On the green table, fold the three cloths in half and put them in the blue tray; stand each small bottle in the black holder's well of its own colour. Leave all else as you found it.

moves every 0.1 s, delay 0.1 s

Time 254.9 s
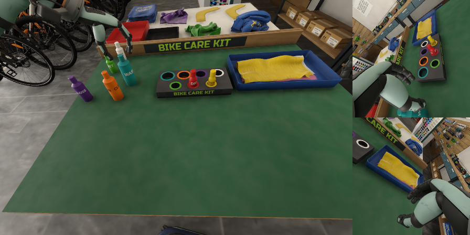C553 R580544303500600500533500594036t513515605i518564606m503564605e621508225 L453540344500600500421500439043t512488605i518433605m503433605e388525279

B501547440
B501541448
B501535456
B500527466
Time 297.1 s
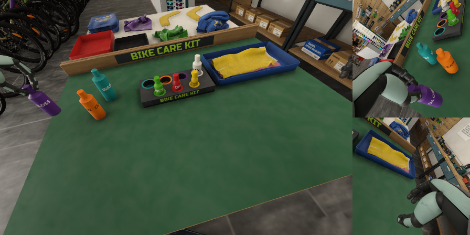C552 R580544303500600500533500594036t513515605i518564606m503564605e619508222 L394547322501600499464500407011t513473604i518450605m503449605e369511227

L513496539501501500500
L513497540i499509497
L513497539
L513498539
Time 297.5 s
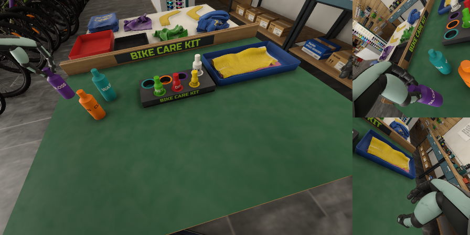C552 R580544303500600500533500594036t513515605i518564606m503564605e619508222 L399546339501600499463499407011t513473604i518450605m503449605e370514246

L514498540
L517498538
L521497535501501501500
L528497530
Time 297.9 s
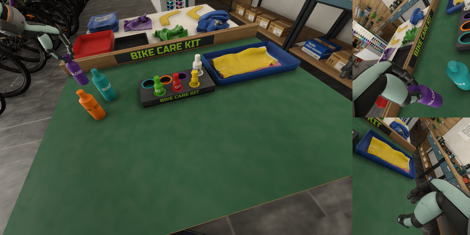C553 R580544303500600500533500594036t513515605i518564606m503564605e619508221 L406546356501600499463499407011t513473604i518450605m503449605e375520265

L534497523
L539497515e521503524
L542498510502500500500e517501520
L542498506502501500500e518500519
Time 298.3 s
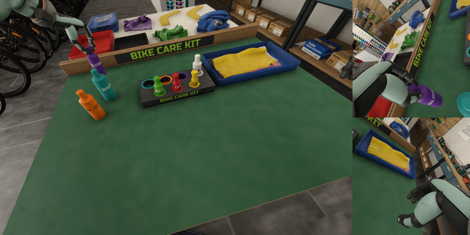C552 R580544302500600500533500594036t513515605i518564606m503564605e619508221 L421545365500600499463499407011t513473604i518450605m503448605e384523278

L542498504
L543497504
L542498504t502486495m500506497
L542499504
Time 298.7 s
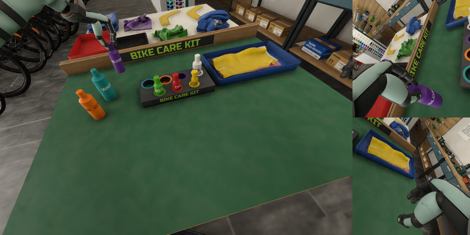C553 R580544302500600500533500594036t513515605i518564606m503564605e619508221 L439545368500600500462500408011t513473604i518450605m503449605e392523285

L542498504500501500500
L543498502
L542498500
L541498497
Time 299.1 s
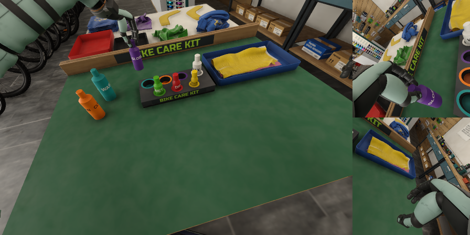C553 R580544302500600500533500594036t513515605i518564606m503564605e619508221 L458545370500600500461500408011t513473604i518450605m503449605e402522293

L539498495
L538498493501501500500
L537498491e522496507
L536498489
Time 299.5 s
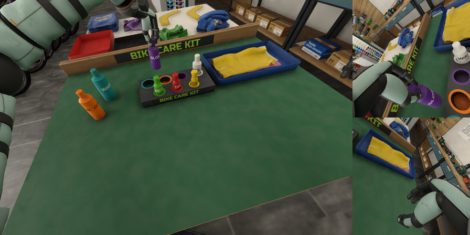C553 R580544302500600500533500594036t513515605i518564606m503564605e619508221 L475545368500600500460500408011t513473604i518450605m503449605e412522297

L535498488
L536499487501501499500
L533501488
L522505491
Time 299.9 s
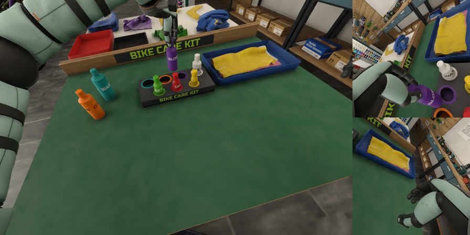C553 R580544302500600500533500594036t513515605i518564606m503564605e619508221 L491545363500600501460501408011t513473604i518450605m503449605e421520299

L510509495
L502508498
L499504499
hold
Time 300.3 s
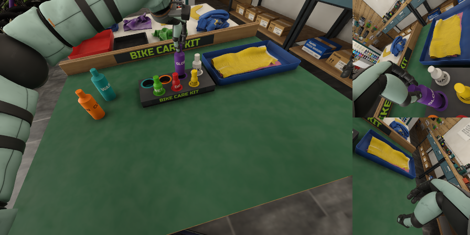C553 R580544302500600500533500594036t513515605i518564606m503564605e619508221 L496549362500600501460501408011t513473604i518450605m503449605e424521300

hold
hold
Lt500486496
hold
L497498499
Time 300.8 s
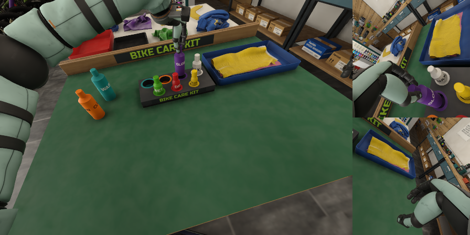C553 R580544302500600500533500594036t513515605i518564606m503564605e619508221 L496550362500600501460501408011t513473604i518450605m503449605e424521301

hold
hold
hold
L500500498498500499500
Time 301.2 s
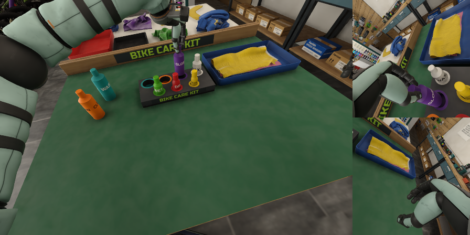C553 R580544302500600500533500594036t513515605i518564606m503564605e619508221 L495550362500600501460501408011t513473604i518450605m503449605e424521300

L501501498497500497500
L501501498
L500501499
L499501499
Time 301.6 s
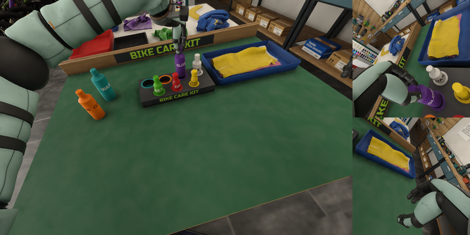C553 R580544302500600500533500594036t513515605i518564606m503564605e619508221 L496551361503600499460500408011t513473604i518450605m503449605e424522301

L499501499
L499502499
L499504498
L499504498
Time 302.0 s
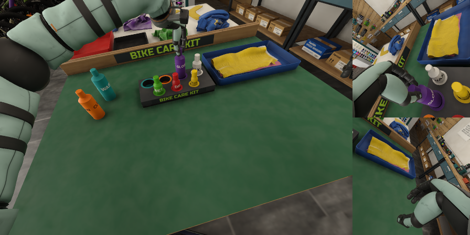C553 R580544302500600500533500594036t513515605i518564606m503564605e619508221 L496552362503600499460500408011t513473604i518450605m503449605e423523301

L499504499
L499505499
L500505498
L500504499
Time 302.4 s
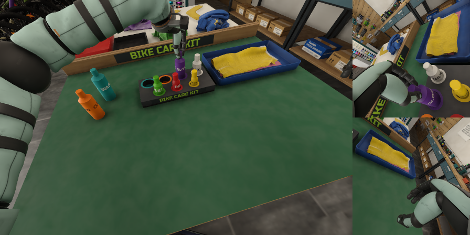C553 R580544302500600500533500594036t513515605i518564606m503564605e619508221 L496555362503600499460500408011t513473604i518450605m503449605e423524301

L499503499
L499502499
L499501499
hold
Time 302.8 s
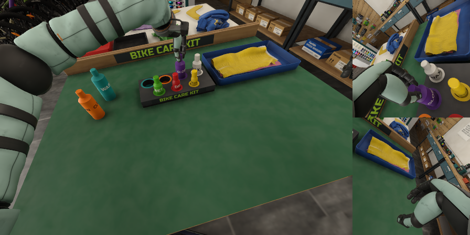C553 R580544302500600500533500594036t513515605i518564606m503564605e619508221 L496557362503600499460500408011t513473604i518450605m503449605e422525301

hold
hold
L499499498t500493498i500505498m501503499
Lt500499500i500501500m500501500
Lt500501500i500499500m500499500
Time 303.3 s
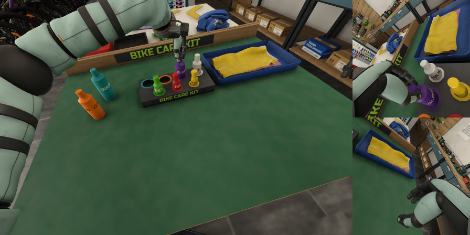C553 R580544302500600500533500594036t513515605i518564606m503564605e619508221 L496558361503600499460500408011t513473604i518450605m503449605e422525301

Lt500501500i500498500m500498500
Lt500502500i500498500m500497500
Lt500502500i500497500m500497500
Lt500508500i500490500m500492500
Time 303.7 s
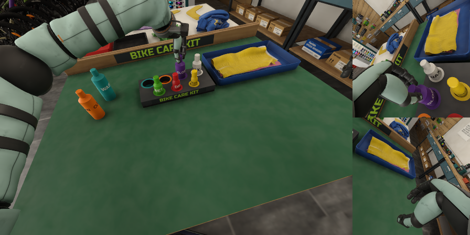C553 R580544302500600500533500594036t513515605i518564606m503564605e619508221 L496558361503600499460500408016t513476605i518448605m503447605e422525301

L500498499m500492500
hold
hold
hold
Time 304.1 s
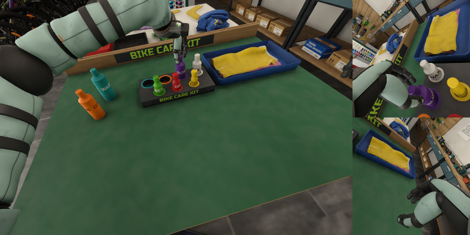C553 R580544302500600500533500594036t513515605i518564606m503564605e619508221 L496558361503600499460500408032t512483605i518439605m503439605e422525301

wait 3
L499496499i500499500
L499493499t500501500m500499500
L499489499
L499485498t500502500i500498500m500498500
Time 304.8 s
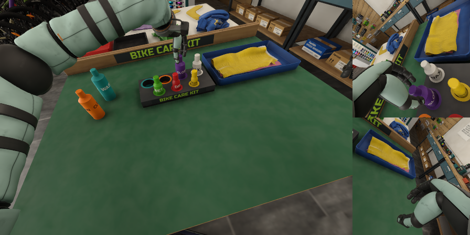C553 R580544302500600500533500594036t513515605i518564606m503564605e619508221 L496557362503600499460500408034t512484605i518438605m503438605e423525301

L497481497
L492479495t500502500
L479483489500501500500
L467488482500502500500i499499500m500499500
